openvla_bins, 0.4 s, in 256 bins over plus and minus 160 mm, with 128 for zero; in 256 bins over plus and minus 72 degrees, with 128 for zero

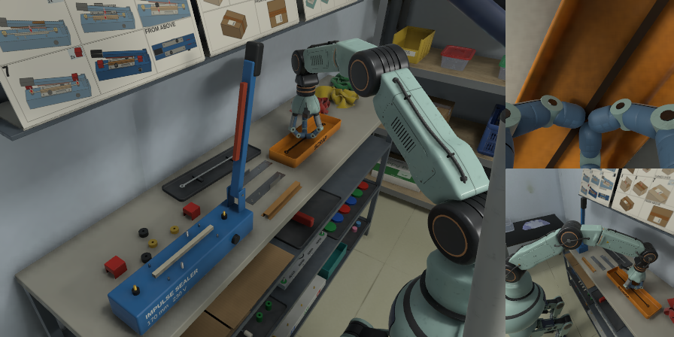R 175 -105 1267, 4 88 47, -81 -24 53, 3, tips 0 -13 134, 6 4 132, -6 4 132. Base. Camera 1489, 1 -82 -57

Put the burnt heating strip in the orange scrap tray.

128 133 131 128 128 128 0 128 128 128 128 128 128 128 128 128 128 128 128
